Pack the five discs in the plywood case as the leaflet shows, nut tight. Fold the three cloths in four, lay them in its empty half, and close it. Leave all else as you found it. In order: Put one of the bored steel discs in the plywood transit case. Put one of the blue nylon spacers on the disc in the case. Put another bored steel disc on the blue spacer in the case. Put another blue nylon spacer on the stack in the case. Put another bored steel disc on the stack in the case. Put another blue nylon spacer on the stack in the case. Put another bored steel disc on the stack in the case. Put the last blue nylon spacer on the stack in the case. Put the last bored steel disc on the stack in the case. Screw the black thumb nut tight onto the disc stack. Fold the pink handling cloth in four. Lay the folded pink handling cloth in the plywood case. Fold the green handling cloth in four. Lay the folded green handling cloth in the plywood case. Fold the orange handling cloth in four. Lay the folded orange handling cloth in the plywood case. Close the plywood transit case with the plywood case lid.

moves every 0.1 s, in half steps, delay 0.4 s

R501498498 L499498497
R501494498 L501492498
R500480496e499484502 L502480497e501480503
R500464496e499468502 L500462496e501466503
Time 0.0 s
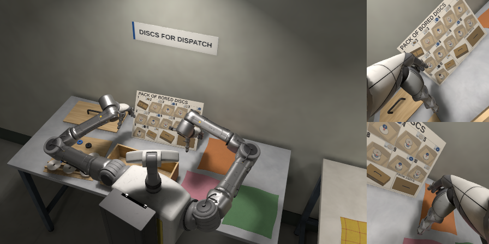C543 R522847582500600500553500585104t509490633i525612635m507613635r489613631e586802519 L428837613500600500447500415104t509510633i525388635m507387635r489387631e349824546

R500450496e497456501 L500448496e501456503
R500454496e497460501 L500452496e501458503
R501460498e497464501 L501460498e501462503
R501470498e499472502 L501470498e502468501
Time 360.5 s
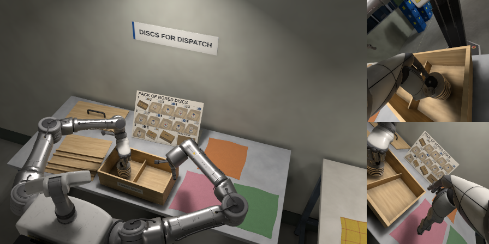C543 R498827520500600500503500600104t509490633i525612635m506613635r489613631e556781430 L430859554501600500465500594018t515474634i516428635m507452568r488453560e351784538

L491498495499506502500t500468489
Lt500468489
L491498495500506500500t500468489
L490498497500510500500t500468489
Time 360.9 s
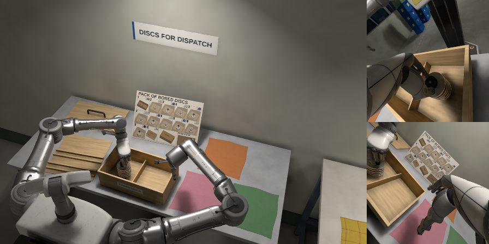C543 R498827520500600500503500600104t509490633i525612635m506613635r489613631e556781430 L430859554501600500467500595018t515474634i516428635m507452568r488453560e351785538

Lt500468489
L492498498501506503500t500468489
L492498498502506501500t500468489
L492498498500506500500t500468489
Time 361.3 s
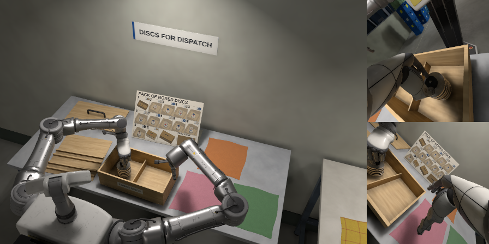C543 R498827520500600500503500600104t509490633i525612635m506613635r489613631e556781430 L430859554501600500471500596018t515474634i516427635m507452568r488453560e352785538

L490498497500506500500t500468489
Lt499468489
L492498498499506502500t499468489
L492498498499510502500t499468489
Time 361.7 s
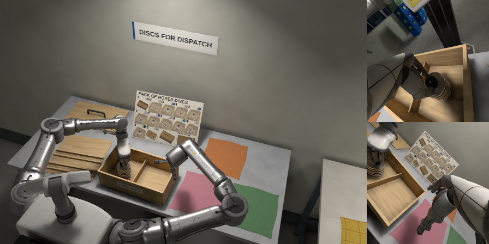C543 R498827520500600500503500600104t509490633i525612635m506613635r489613631e556781430 L430859554501600500473500596018t515474634i516427635m507452568r488453560e353785538

L495498497500510500500t499468489
L495500497502510501500t499468489
L495500497502508501500t499467489
Lt499467489
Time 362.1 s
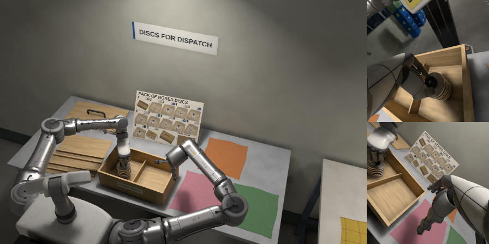C543 R498827520500600500503500600104t509490633i525612635m506613635r489613631e556781430 L429859553500600500476500597018t515474634i516428635m507452568r488453560e354786538

Lt499467489
Lt499467489
Lt499467488
L494498499500504500500t499467488
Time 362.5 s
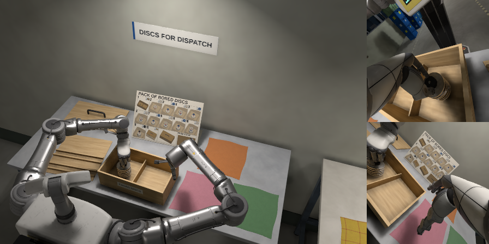C543 R498827520500600500503500600104t509490633i525612635m506613635r489613631e556781430 L429859553500600500480500598018t515474634i516428635m507452568r488453560e355786538

L492500498500508500500t499467489
L492500498499512502500t499468489
L495500497499514502500t499467489
L495500497500514500500t499467488i506535485
L495500497500512500500t499467488
L495500497500512500500t499468488
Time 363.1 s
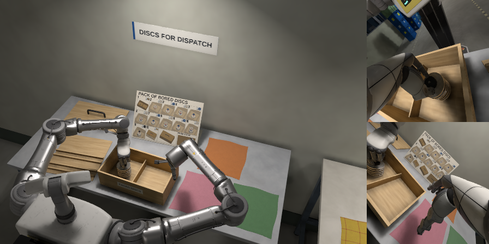C543 R498827520500600500503500600104t509490633i525612635m506613635r489613631e556781430 L429859553500600500484500599018t515474634i516428635m507452568r488453560e356786538

L495498497500514500500t499467488e519496499
L495500497502514501500t499467489
L497498498502514501500t499467489i506534486
L497498498500514500500t499467489
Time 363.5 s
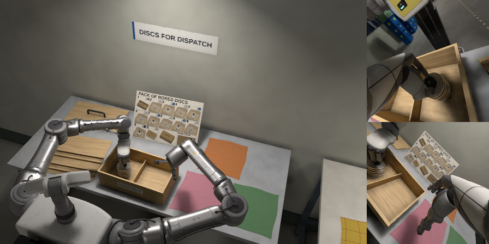C543 R498827520500600500503500600104t509490633i525612635m506613635r489613631e556781430 L429859553500600500492500600018t515474634i517428635m507452568r488453560e358787538

L497500498500514500500t499467489
L497500498500514500500t499467489
L498498496500516500500t499467489
Lt498467489
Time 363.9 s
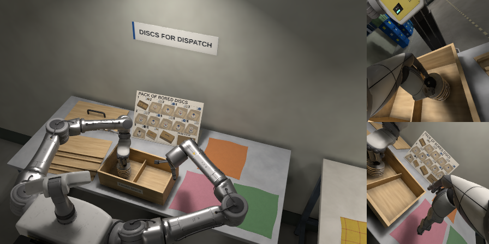C543 R498827520500600500503500600104t509490633i525612635m506613635r489613631e556781430 L428859553500600500500500600018t515474634i516427635m507452568r488453560e360786538

Lt499467488i507535485
Lt498467488
Lt498467489
L499498497500500500500t498467489
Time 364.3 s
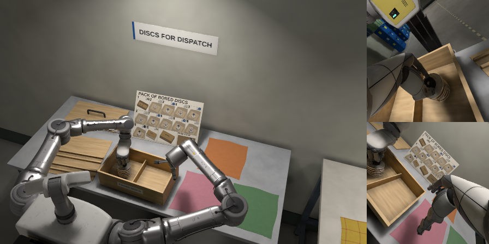C543 R498827520500600500503500600104t509490633i525612635m506613635r489613631e556781430 L428859553500600499507501600018t515474634i516428635m507452568r488453560e361786538

Lt498467489
Lt498467489
Lt498467489i506534486
Lt498467489
Lt498481495i503520494
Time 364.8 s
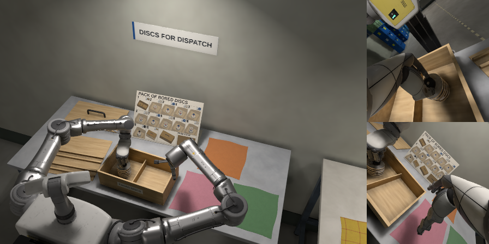C543 R498827520500600500503500600104t509490633i525612635m506613635r489613631e556781430 L428859553500600499507501600018t514474634i516428635m507452568r488453560e361786538

Lt500498500i499502500
Lt500501500i499499500
Li500499500
Lt500500499
Li500499500
Lt500503500i500496500
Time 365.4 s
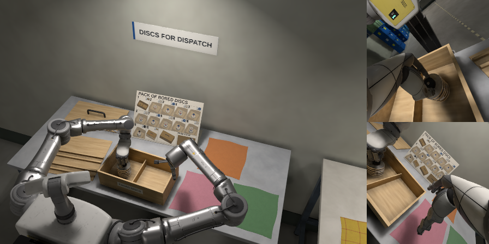C543 R498827520500600500503500600104t509490633i525612635m506613635r489613631e556781430 L428859553500600499507501600021t514476634i516427636m507452568r488453560e361786538

Lt499506500i500490499m500501505r500502505
Lt499509500i500489499m500502508r501503507
Lt499506500i500492500m500501509r501503507
Lt500502500m499500507r500501506
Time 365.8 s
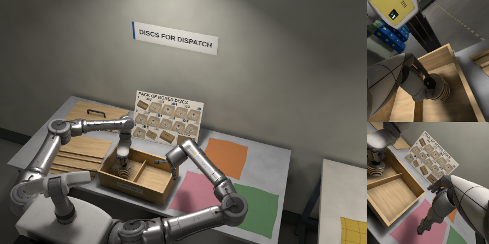C543 R498827520500600500503500600104t509490633i525612635m506613635r489613631e556781430 L428859553500600499508501600024t514478634i516425636m507452568r488453560e362786538

hold
hold
Lm500500501r500500501
hold
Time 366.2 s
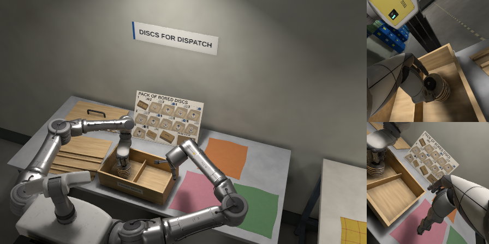C543 R498827520500600500503500600104t509490633i525612635m506613635r489613631e556781430 L428859553500600499508501600036t513486634i516414635m507453578r489456568e362786538

hold
L498494499500498500500
L501486498500494500500
L503474499503486499500
L504464498503476499500
L501460498500468500500
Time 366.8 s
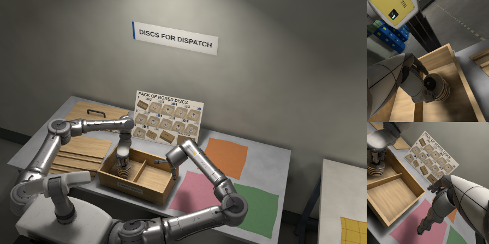C543 R498827520500600500503500600104t509490633i525612635m506613635r489613631e556781430 L428859553500600499507501600035t513485634i516414635m506453580r489456571e362786538

L498464499498464499500
L497472498498464499500e470480499
L494480499501464498500
L494484499501462498500
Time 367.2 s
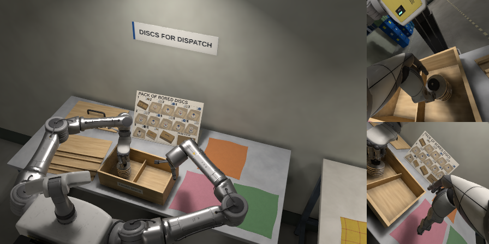C543 R498827520500600500503500600104t509490633i525612635m506613635r489613631e556781430 L429852553499600501491499600035t513485634i516414635m506453580r489456571e358782538

L492486498498462499500
L492486498498464499500
L494488499501464498500
L494486499501462498500e465484496
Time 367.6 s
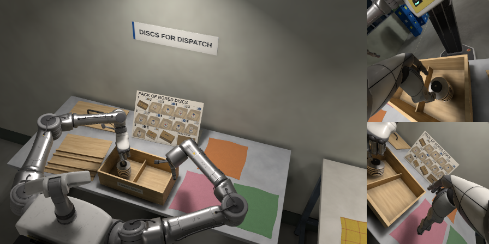C543 R498827520500600500503500600104t509490633i525612635m506613635r489613631e556781430 L429848553500600501464499593035t513485634i516414635m506453580r489456571e349778538

L494486499501462498500e465480493
L492486498499464497500e467480493
L492486498498464499500
L494484499500462500500
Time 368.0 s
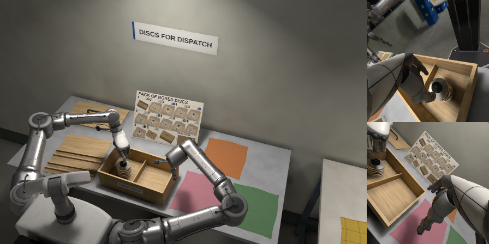C543 R498827520500600500503500600104t509490633i525612635m506613635r489613631e556781430 L428845553499600501440499580035t513485634i516414635m506453580r489456571e341775537

L494486499500462500500
L494486499501464498500
L494486499501464498500
L493486496501464498500e477466487
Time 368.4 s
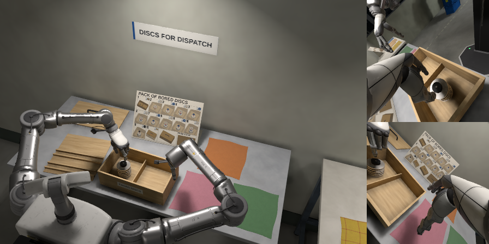C543 R498827520500600500503500600104t509490633i525612635m506613635r489613631e556781430 L427843553499600500420499561035t513485634i516414635m506453580r489456571e333770535

L493486496501462498500
L492488498500462500500
L492490498500464500500
L494490499501464498500
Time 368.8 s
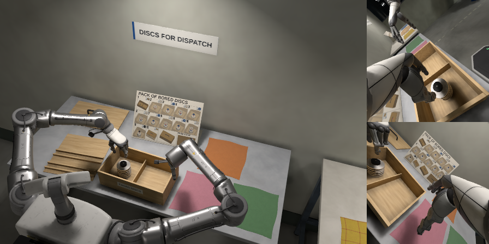C543 R498827520500600500503500600104t509490633i525612635m506613635r489613631e556781430 L426840553500600500407500537035t513485634i516414635m506453580r489456571e327763532

L492490498503462499500e500452484
L491492499502462501500e505448482
L492492498500464500500e509452484
L490492497501464498500e503464486
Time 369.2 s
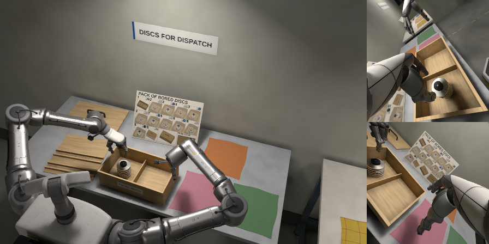C543 R498827520500600500503500600104t509490633i525612635m506613635r489613631e556781430 L425838553500600500401500510035t513485634i516414635m506453580r489456571e324755528

L491492495501462498500
L491494495500462500500
L490494497500462500500
L492494498501462498500
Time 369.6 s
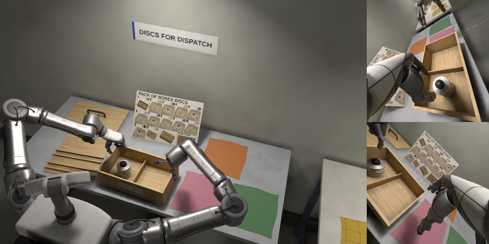C543 R498827520500600500503500600104t509490633i525612635m506613635r489613631e556781430 L423837554499600500401500486035t513485634i516414635m506453580r489456571e325747525

L492492498501462498500
L491492499501464498500
L492492498500464500500e501508503
L494492499500462500500e507504504
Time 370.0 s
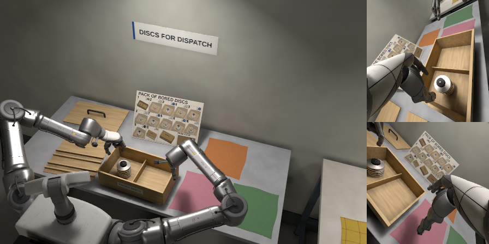C543 R498827520500600500503500600104t509490633i525612635m506613635r489613631e556781430 L422835553499600500410500456035t513485634i516414635m506453580r489456571e319749524

L495492497500462500500e510504506
L492492498500464500500e512502507
L492492498500466500500e515498506
L493494496502470501500
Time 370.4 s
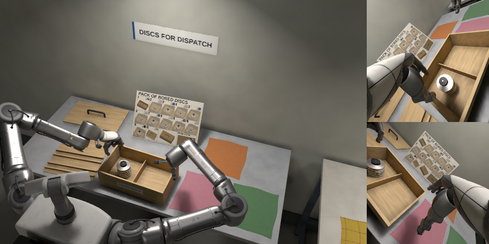C543 R498827520500600500503500600104t509490633i525612635m506613635r489613631e556781430 L420834553500600500425500433035t513485634i516414635m506453580r489456571e318751525

L495494497502478501500
L497496498500486500500
hold
hold
